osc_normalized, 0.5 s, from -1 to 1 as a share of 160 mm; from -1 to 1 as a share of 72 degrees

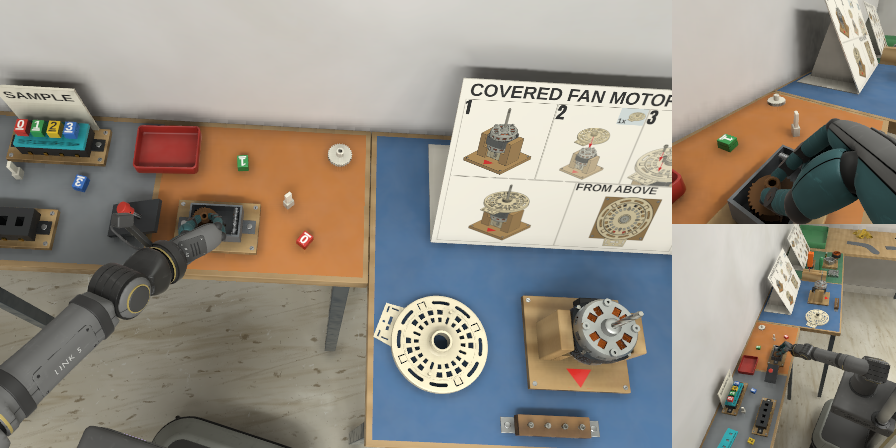R 527 98 51, 62 32 -72, 46 -89 0, 2, tips 13 28 104, 13 49 105, 5 37 58. Base. Camera 227 -179 959, 36 7 -93, 29 -96 4

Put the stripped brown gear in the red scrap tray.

[0.330, 0.350, 0.207, -0.002, 0.001, 0.188, 1.00, 0.000, 0.000, 0.000, 0.003, -0.009, -0.003, 0.001, 0.001, -0.019, 0.000, 0.000, 0.000]
